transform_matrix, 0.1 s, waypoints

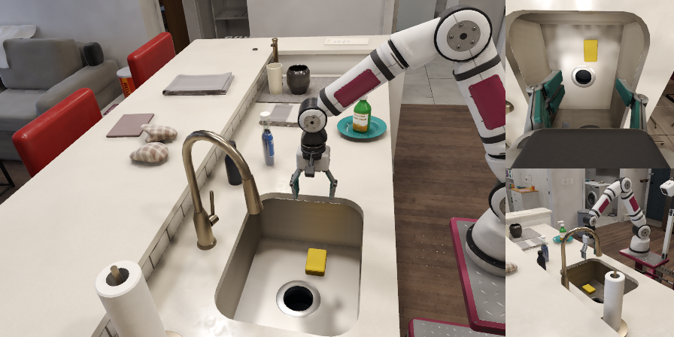R 751 -52 1016, 0 -1 -100, -100 -1 0, 88. Camera 632 806 1711, 26 -78 -57, -96 -25 -10
matrix: 0.006 -1.000 0.002 0.751 -1.000 -0.006 -0.006 -0.052 0.006 -0.002 -1.000 1.016; gripper: 0.088

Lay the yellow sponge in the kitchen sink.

done
